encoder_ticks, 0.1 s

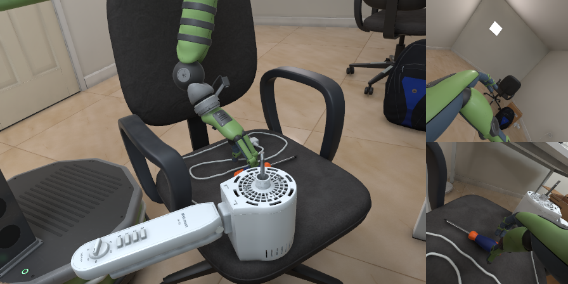R joints 45 85 -27 101 -149 43 -130, 214 -625 482, 14 -5 -99, -41 -91 -1, 54, tips 19 26 147, 23 95 144, 6 96 144. L joints -20 51 1 139 -4 -83 56, 533 -87 1014, 38 -88 -27, -92 -36 -12, 118, tips 15 27 141, 23 -110 144, 6 -110 144. Torso joints 525. Camera -432 -980 987, 72 47 -52, 50 -86 -10
2556,3010,1743,3199,351,2536,569,54,19,26,147,23,95,144,6,96,144,1815,2633,2054,3630,2000,1105,2680,118,15,27,141,23,-110,144,6,-110,144,525

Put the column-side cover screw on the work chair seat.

2536,2924,1740,3300,362,2551,583,54,19,27,147,23,95,144,6,96,144,1815,2635,2054,3630,1999,1104,2680,118,15,27,141,23,-110,144,6,-110,144,526
